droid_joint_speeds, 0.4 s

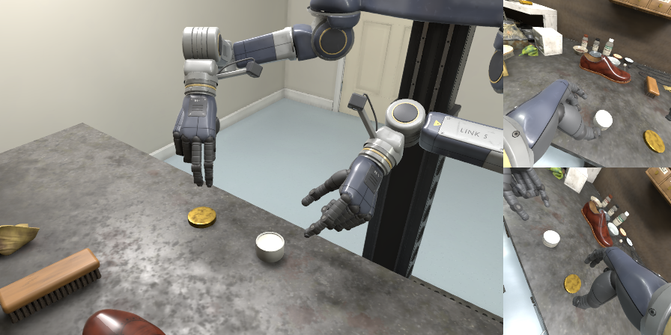R joints 56 78 -69 94 79 -74 -1, 535 -220 119, 0 0 -100, 82 57 0, 75, tips 15 2 124, 24 92 125, 6 91 125, -10 41 65, -21 40 59. L joints 31 72 -95 116 14 -79 142, 512 -1 95, 43 -62 -66, -82 -57 0, 46, tips 15 -5 125, 15 -89 126, 6 -44 74, -10 -40 66, -22 -39 59. Torso joints 617. Camera 991 253 525, -66 -53 -53, -62 78 0

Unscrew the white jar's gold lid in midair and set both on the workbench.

[-0.01, 0.00, 0.00, 0.00, -0.01, 0.01, 0.00, 0.22, 0.000, 0.000, 0.000, 0.000, 0.000, 0.000, 0.000, 0.000, 0.000, 0.000, 0.000, 0.000, 0.000, 0.000, 0.000, 0.00, 0.00, 0.00, 0.00, 0.00, 0.00, 0.00, 0.52, 0.000, 0.000, 0.000, 0.000, 0.000, 0.000, 0.000, 0.000, 0.000, 0.000, 0.000, 0.000, 0.000, 0.000, 0.000, 0.000]
